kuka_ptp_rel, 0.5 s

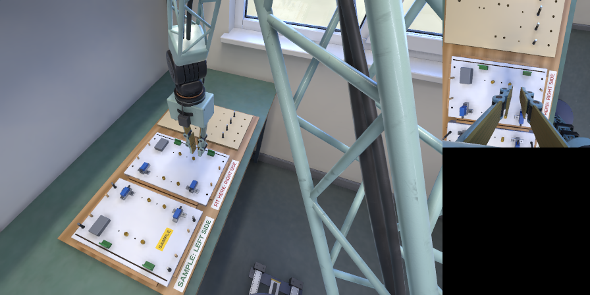R joints -48 37 114 2 29 47, 487 516 121, -2 0 -100, -1 -100 0, 22. Torso joints 126. Camera 51 239 750, 59 24 -78, 38 -93 0

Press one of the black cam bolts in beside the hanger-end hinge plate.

PTP_REL {A1 7.49, A2 3.57, A3 -9.01, A4 0.00, A5 5.44, A6 -7.49}
